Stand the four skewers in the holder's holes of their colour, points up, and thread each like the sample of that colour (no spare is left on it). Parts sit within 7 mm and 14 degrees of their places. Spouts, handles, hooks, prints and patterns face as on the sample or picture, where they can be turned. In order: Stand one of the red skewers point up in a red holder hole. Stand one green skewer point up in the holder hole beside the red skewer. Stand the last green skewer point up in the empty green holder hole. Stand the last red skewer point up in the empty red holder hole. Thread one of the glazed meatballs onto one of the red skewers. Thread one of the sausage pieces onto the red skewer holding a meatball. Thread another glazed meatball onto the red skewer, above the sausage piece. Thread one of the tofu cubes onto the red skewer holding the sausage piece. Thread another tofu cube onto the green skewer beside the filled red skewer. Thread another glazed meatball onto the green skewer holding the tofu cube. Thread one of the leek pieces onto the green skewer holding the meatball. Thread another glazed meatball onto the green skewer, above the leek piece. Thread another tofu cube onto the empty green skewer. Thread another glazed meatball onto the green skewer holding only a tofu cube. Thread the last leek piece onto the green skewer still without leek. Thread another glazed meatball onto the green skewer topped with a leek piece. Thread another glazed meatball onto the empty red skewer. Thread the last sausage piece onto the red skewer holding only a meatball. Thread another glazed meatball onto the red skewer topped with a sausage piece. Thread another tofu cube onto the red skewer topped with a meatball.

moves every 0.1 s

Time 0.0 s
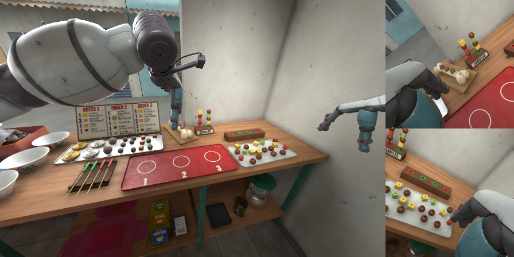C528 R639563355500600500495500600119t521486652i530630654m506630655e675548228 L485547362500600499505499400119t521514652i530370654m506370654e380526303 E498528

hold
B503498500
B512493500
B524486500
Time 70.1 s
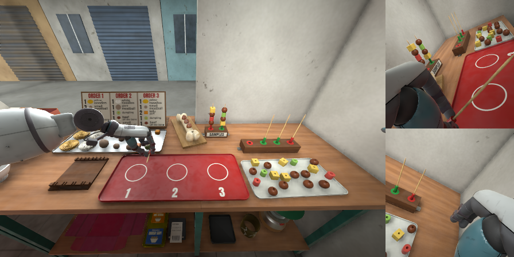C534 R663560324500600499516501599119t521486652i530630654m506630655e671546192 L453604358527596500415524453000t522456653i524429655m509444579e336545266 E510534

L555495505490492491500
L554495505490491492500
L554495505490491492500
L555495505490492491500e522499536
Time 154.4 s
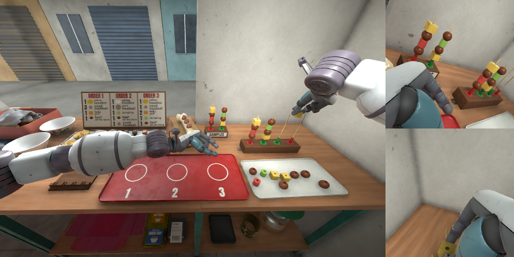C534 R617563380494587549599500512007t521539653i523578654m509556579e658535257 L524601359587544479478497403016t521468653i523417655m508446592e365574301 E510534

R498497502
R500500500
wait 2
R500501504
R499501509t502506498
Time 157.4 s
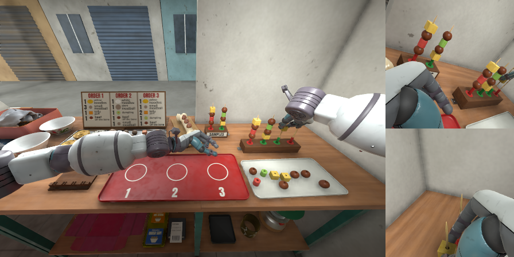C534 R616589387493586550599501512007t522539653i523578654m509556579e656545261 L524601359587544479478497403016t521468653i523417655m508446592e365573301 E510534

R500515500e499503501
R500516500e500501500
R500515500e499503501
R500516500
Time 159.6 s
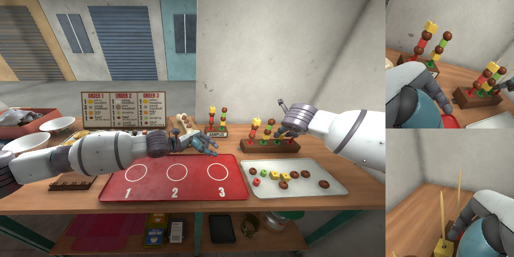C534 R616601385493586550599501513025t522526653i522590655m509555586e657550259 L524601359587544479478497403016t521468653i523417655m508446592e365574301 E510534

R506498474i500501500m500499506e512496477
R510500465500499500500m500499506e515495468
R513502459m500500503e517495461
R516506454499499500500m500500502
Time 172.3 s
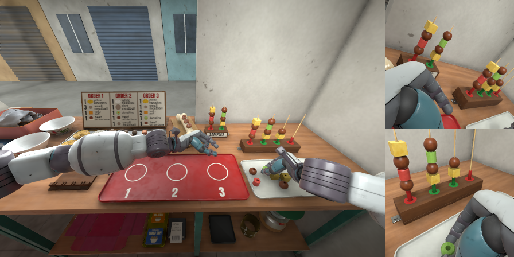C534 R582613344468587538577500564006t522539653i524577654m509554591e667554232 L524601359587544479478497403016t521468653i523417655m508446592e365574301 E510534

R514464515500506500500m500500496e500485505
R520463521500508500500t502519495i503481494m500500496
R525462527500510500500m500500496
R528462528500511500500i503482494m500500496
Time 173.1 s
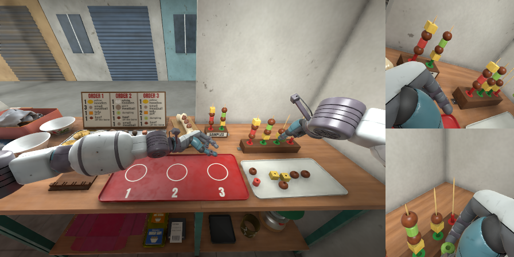C534 R602584365479587545591500541004t522540653i524576654m509554581e665544241 L524601359587544479478497403016t521468653i523417655m508446592e365574301 E510534

R528463529500512500500e492488522
R528462529500511499500m500501498e492486521
R527464528500511499500
R524466526500510499500
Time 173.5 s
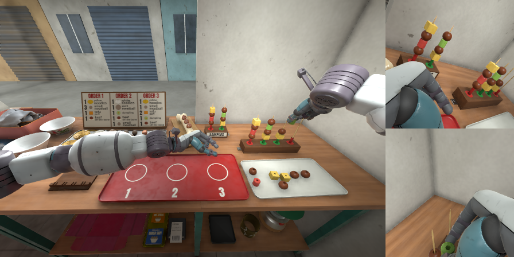C534 R613569376486587547596501527005t522540653i524576654m509555579e662538250 L524601359587544479478497403016t521468653i523417655m508446592e365574301 E510534

R519475520500508500500
R512483513501505499500
R507493506501503499500
R502497502
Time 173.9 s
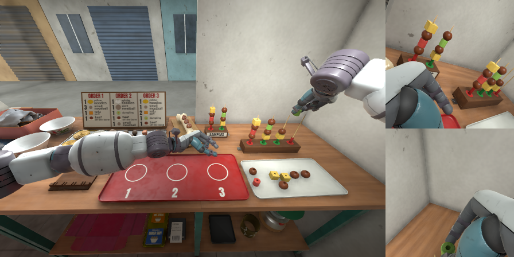C534 R618563381490587548598500521005t522540653i524576654m509555579e659536254 L524601359587544479478497403016t521468653i523417655m508446592e365574301 E510534

hold
hold
hold
R499501504
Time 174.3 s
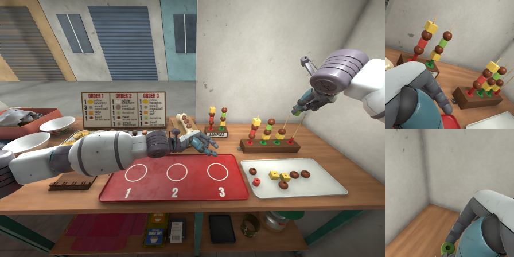C534 R618563381490587549598500520005t522540653i524576654m509555579e659536255 L524601359587544479478497403016t521468653i523417655m508446592e365574301 E510534

R498502508
R497503514
R497504516501500499500
R497507513e495501510
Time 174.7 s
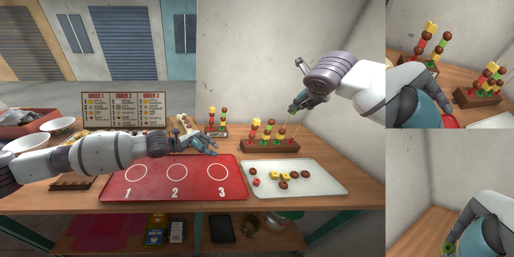C534 R616564386491587549598499520005t522540653i524576654m509555579e657537258 L524601359587544479478497403016t521468653i523417655m508446592e365574301 E510534

R498511507e498500504
R500513502
R501513500
R501518499
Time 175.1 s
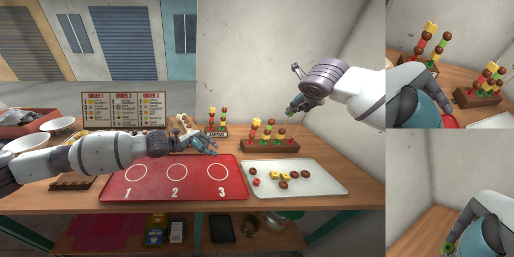C534 R616568388491586550598498520005t522540652i524576654m509555579e657537260 L524601359587544479478497403016t521468653i523417655m508446592e365574302 E510534

R500525500
R500531501
R500533501
R501534500e501510498
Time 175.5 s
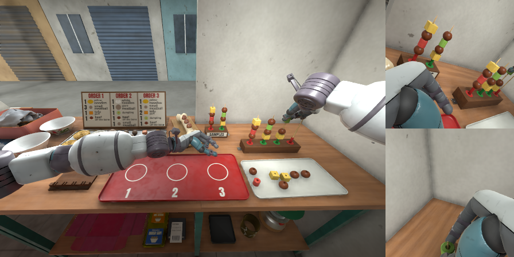C534 R616578388491586550598499520005t523540652i524576654m509555579e657541259 L524601359587544479478497403016t521468653i523417655m508446592e365574301 E510534

R500532500e500508500
R500528500
R500522500
R500513501
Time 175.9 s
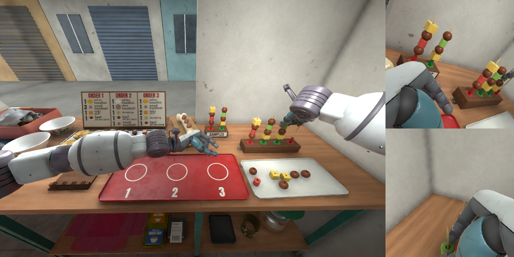C534 R616586387491586550598498520005t523540652i524576654m509555579e658544259 L524601359587544479478497403016t521468653i523417655m508446592e365573301 E510534

R500508501
Rt500518494m500501500
hold
R500504500
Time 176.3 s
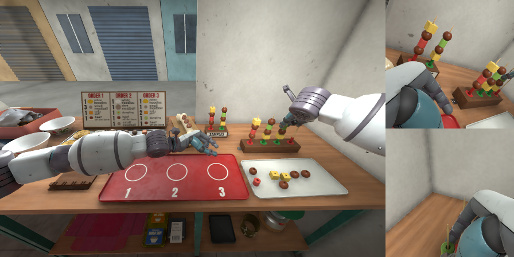C534 R616586388491586550598498520005t522540652i524576654m509556579e658544259 L524601359587544479478497403016t521468653i523417655m508446592e365573301 E510534

Rt500509497i501490497
R500503500t501500500i500499500m500499500
Ri500501500
Rt501500500
Rt500500499i500501500
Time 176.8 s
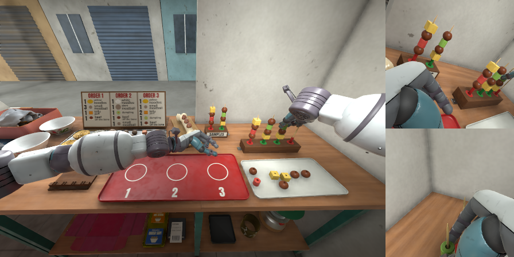C534 R616587387491586550598499520008t523538653i523578655m509555579e657544258 L524601359587544479478497403016t521468653i523417655m508446592e365573301 E510534

Rt500499500
R500500500t499495500i499504500m500500501
Rt499490501i499509500m500499507
R500500498t499488500i499512499m500498509
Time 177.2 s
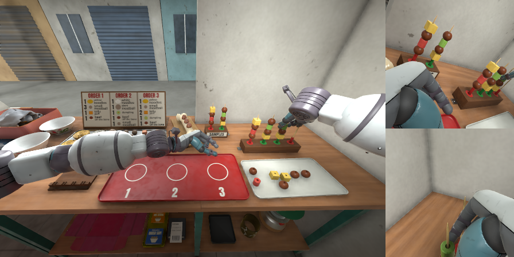C534 R616587387491586550598499520017t522531653i523585655m509554583e657544259 L524601359587544479478497403016t521468653i523417655m508446592e365573301 E510534

R501500494t499492501i499508500m500499509
R502500487m500501507
R504500479500499500500m500501505
R507503470500496501500e514498468
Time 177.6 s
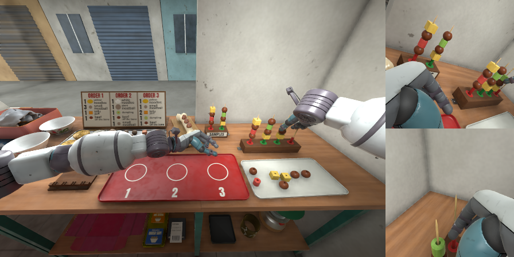C534 R617587381491586550598498521026t521525654i522591655m509554591e659545254 L524601359587544479478497403016t521468653i523417655m508446592e365573301 E510534

R510509463500492501500
R513516458500488500500m500500501
R514524456499485500500
R515526455499484501500
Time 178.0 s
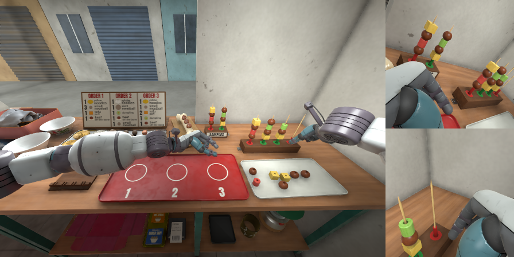C534 R621593367484587548594498535026t521525654i522591655m509554592e667546235 L524601359587544479478497403016t521468653i523417655m508446592e365574301 E510534

R515526455499483501500
R514527455499483501500
R514527456500483501500
R512526461500485501500
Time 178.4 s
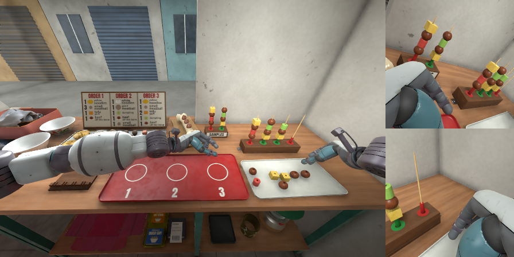C534 R627605347472587541582500557026t521525654i522591655m509554593e671546209 L524601359587544479478497403016t521468653i523417655m508446592e365574301 E510534

R508525470500488501500
R504521483500492501500
R500516494500495500500
R499510500
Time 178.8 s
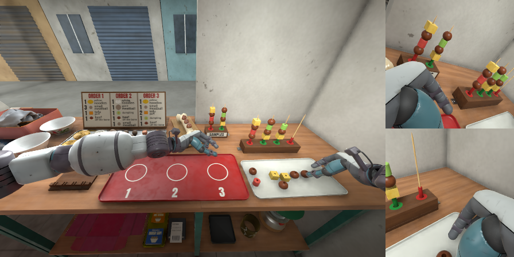C534 R628613341468587538576500565026t521525654i522591655m509554593e671545198 L524601359587544479478497403016t521468653i523417655m508446592e365574301 E510534

hold
hold
hold
R499510501t500503500i500498500
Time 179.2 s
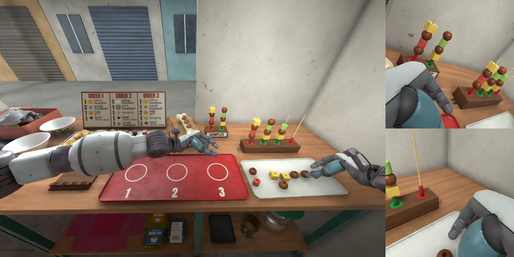C534 R628613341468587538576500565026t521525654i522591655m509554593e671546198 L524601359587544479478497403016t521468653i523417655m508446592e365574301 E510534

R497519503t500507499i500495500
R497520503
R498512503t500506500i501495500
R499505501i501495500
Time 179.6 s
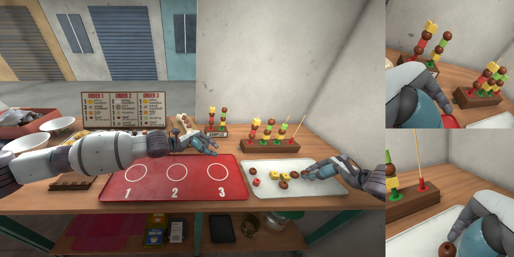C534 R627620342468587538576500565016t521532653i523585655m509554593e671547200 L524601359587544479478497403016t521468653i523417655m508446592e365574301 E510534

Rt500503500i501495500
Rt500504500i500495500
Rt500502499i500498499
Rt501506498i501495498m500500498
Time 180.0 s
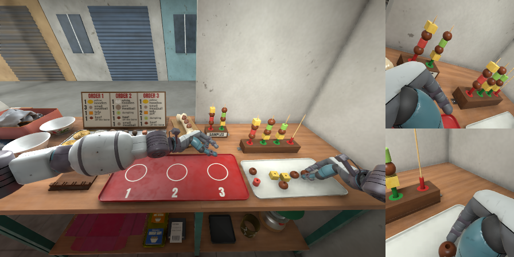C534 R627620342468587538576500565014t521534653i523582655m509554593e671547201 L524601359587544479478497403016t521468653i523417655m508446592e365574301 E510534

Rt501510497i501491497m500499496
Rt501510498i501490498
R500499500i501491498m500500496
R500495500m500500496
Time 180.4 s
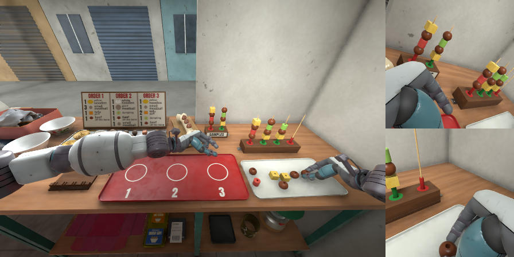C534 R627620342468587538576500565010t521536653i523581654m509554588e671547201 L524601359587544479478497403016t521468653i523417655m508446592e365574301 E510534

R499488501t501509498i501491498m500500496
R498476505500502500500m500500496
R497467511499504500500
R495460520499507500500m500500496e501496522
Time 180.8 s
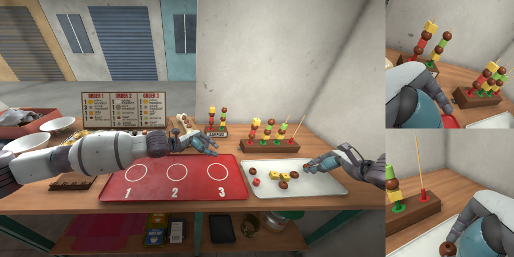C534 R626610345469587539578500563009t521537653i523580654m509554583e671547202 L524601359587544479478497403016t521468653i523417655m508446592e365574301 E510534

R493457528500510500500e500494534
R491456533500512500500e498495544
R490456535500513500500t502509498m500501498
R490456536500514500500
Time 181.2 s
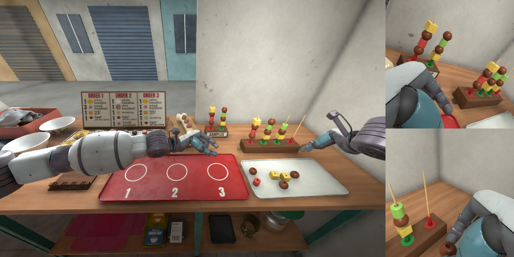C534 R623592357475587543587500549009t521537652i523579654m509554580e670544217 L524601359587544479478497403016t521468653i523417655m508446592e365573301 E510534

R490455536500514499500
R490455536500514499500i501492498m500501499e488490556
R490455536500513499500e485485556
R491457535500513500500e484484552
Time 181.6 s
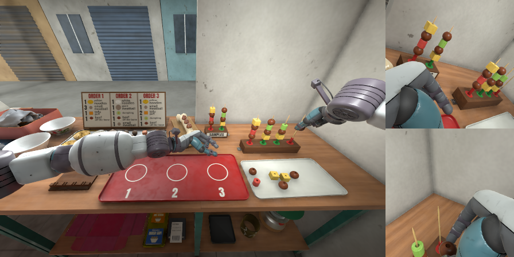C534 R620577370483587547594500534009t521538652i523579654m509555579e666541238 L524601359587544479478497403016t521468653i523417655m508446592e365574301 E510534

R492461532500512500500e482485549
R493469525500510499500
R495480517500507499500
R498492508
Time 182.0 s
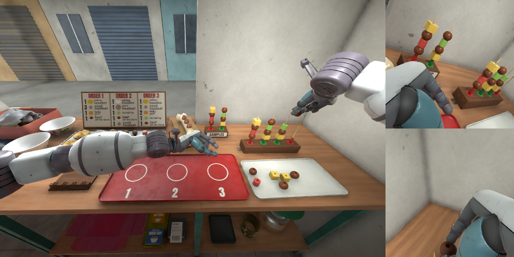C534 R618564381490587548598500520009t521538652i523579654m509555579e660536254 L524601359587544479478497403016t521468653i523417655m508446592e365574301 E510534

hold
hold
R500500499
hold
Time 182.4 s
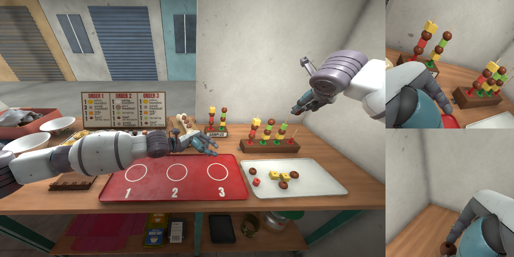C534 R618563381490587549598500520009t521538652i523579654m509555579e659536255 L524601359587544479478497403016t521468653i523417655m508446592e365574301 E510534

R499500502
R499501507
R498503512
R497505515
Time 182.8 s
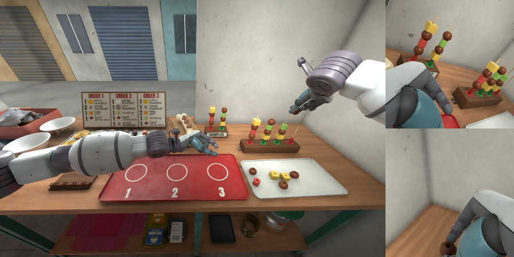C534 R617564384490587549598500520009t521538652i523579654m509555579e658536257 L524601359587544479478497403016t521468653i523417655m508446592e365574301 E510534

R497507514
R497509509
R499511504
R500512500501500500500
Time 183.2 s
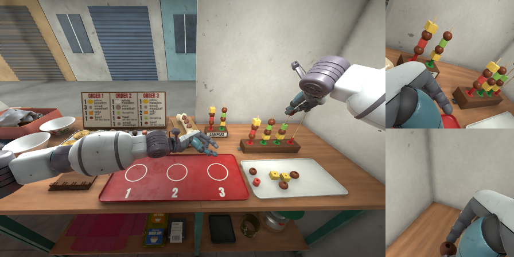C534 R616568388490587549598500520009t521538652i523579654m509555579e657538260 L524601359587544479478497403016t521468653i523417655m508446592e365574301 E510534

R500512500e502502497
R500515500
R500518500
R500519500
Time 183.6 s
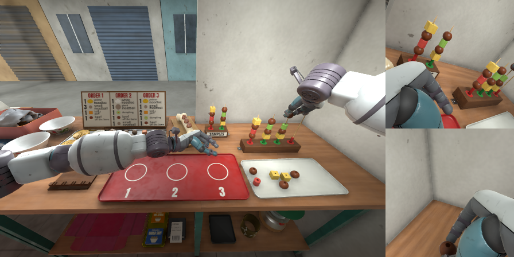C534 R616572387490586549598500520009t522538652i523579654m509555579e657538259 L524600359587544479478497403016t521468653i523417655m508446592e365573301 E510534

R501520500
R501520500
R500519500
R500516500
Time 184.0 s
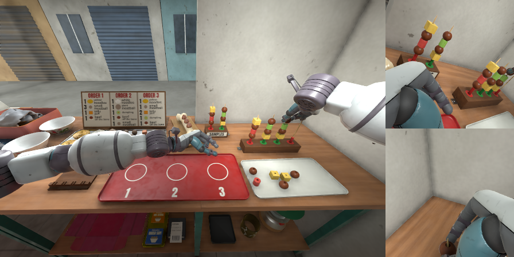C534 R616578387490586550598500520009t522538652i523579654m509555579e657541259 L524600359587544479478497403016t521468653i523417655m508446592e365573301 E510534

R500511500
hold
hold
hold
R500501501t501504499i501496499
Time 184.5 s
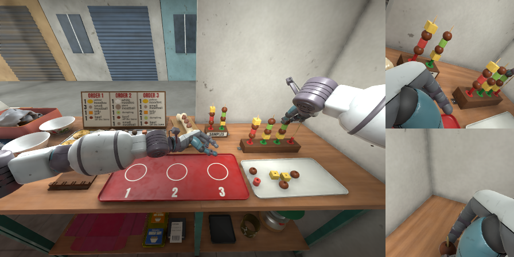C534 R616580387490586549598500520009t522538652i523579654m509555579e658542259 L524600359587544479478497403016t521468653i523417655m508446592e365573301 E510534

Rt501500500i500499500
Rt500499500i500501500
hold
Rt500499500i500501500
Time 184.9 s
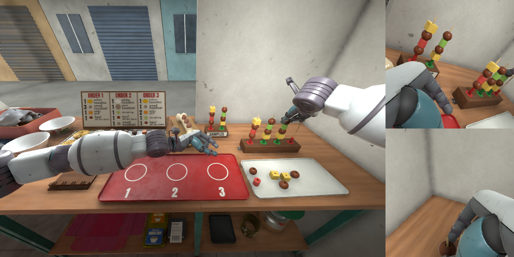C534 R616580387490586549598500520011t522536653i523581654m509555579e657542259 L524601359587544479478497403016t521468653i523417655m508446592e365573301 E510534

Ri500501500
Rt499495500i499505500m500500501
R500500499t499490500i499509500m500499506
R500500496t499490500i499509500m500500507e502496496
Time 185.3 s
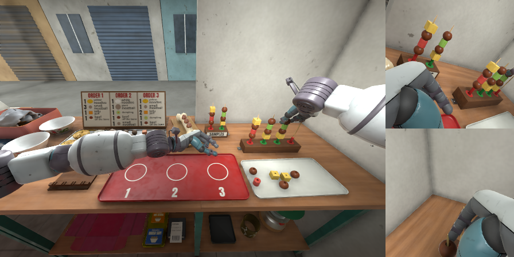C534 R616580387490586549598500520021t522529653i522588654m509555582e657542259 L524601359587544479478497403016t521468653i523417655m508446592e365573301 E510534

R501500492t499494500i499504500m500500507
R503499484500499500500m500500507
R504501476500497500500m499499506
R505506470500494500500m499500505
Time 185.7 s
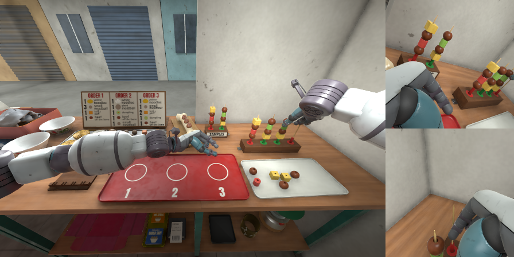C534 R617581380489586549597499523026t521525653i522590654m509554591e660542253 L524601359587544479478497403016t521468653i523417655m508446592e365573301 E510534

R503513466500490500500
R502521464499486500500e517504452
R502525463499483500500e517503446
R501528463500481501500e514504444
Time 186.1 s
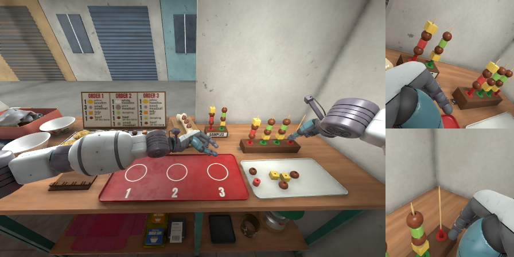C534 R618589366480587546591499541026t521525653i522590654m508555592e667544236 L524601359587544479478497403016t521468653i523417655m508446592e365573301 E510534

R501530462500481501500e512505443
R501528462500481501500
R501530462499481500500
R501528464500481500500
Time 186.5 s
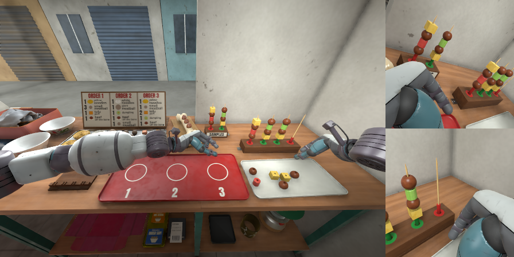C534 R617599352471587540580499560026t521525653i522590654m508555592e671545214 L524601359587544479478497403016t521468653i523417655m508446592e365574301 E510534

R500528466500482501500
R499527473500485501500
R498525481500489501500
R496520491500493501500
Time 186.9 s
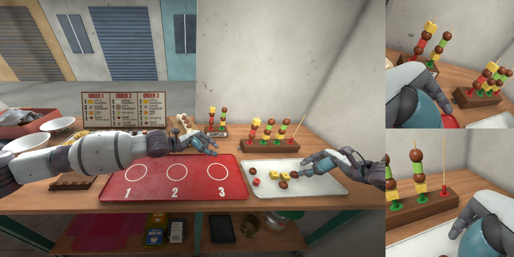C534 R617610341463587533566499576026t521525653i522590654m508555592e671546200 L524601359587544479478497403016t521468653i523417655m508446592e365574301 E510534

R496513498
R497506501
hold
hold
hold
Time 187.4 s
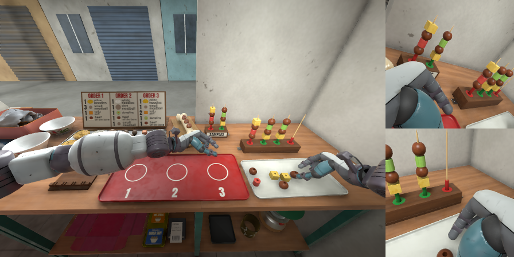C534 R616613340461587532563500577026t521525653i522590654m508555592e671546200 L524601359587544479478497403016t521468653i523417655m508446592e365574301 E510534

R499510502t500502500i500498500
R497519503t500504500i500496500
R496520503
R498512502t500503500i500496500
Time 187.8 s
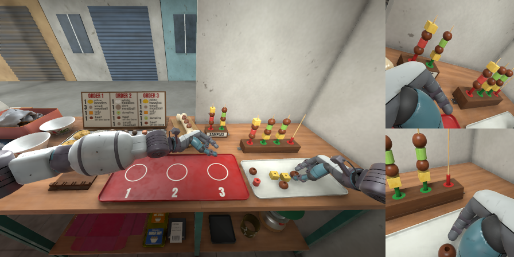C534 R615619341461587532563500577022t521528653i522588655m508555592e671547202 L524601359587544479478497403016t521468653i523417655m508446592e365574301 E510534

Rt500503500i500496500
Ri500496500
R500500500t500503500i500496500
Ri500496500
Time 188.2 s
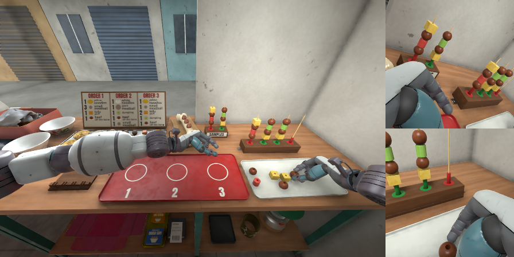C534 R615620341461586532563500577017t521531653i523584655m508555592e671548203 L524601359587544479478497403016t521468653i523417655m508446592e365574301 E510534

Rt500503500i500496500
Ri501496500
Rt500499500i500499500
R500499500t500502500i500496499
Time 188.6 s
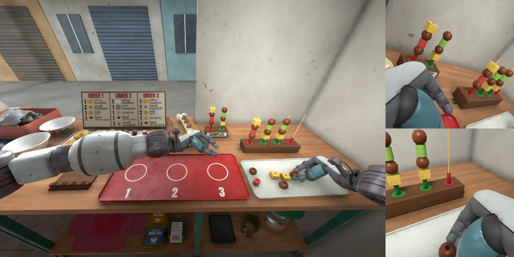C534 R615620341461587532563500577015t521532653i523581655m508555592e671548203 L524601359587544479478497403016t521468653i523417655m508446592e365574301 E510534

R500495500t501507499i501493498m501500496
R500489501t501510498i501491497
R501478504i501492498m500500496
R504468508t501510498i501491498m500500496
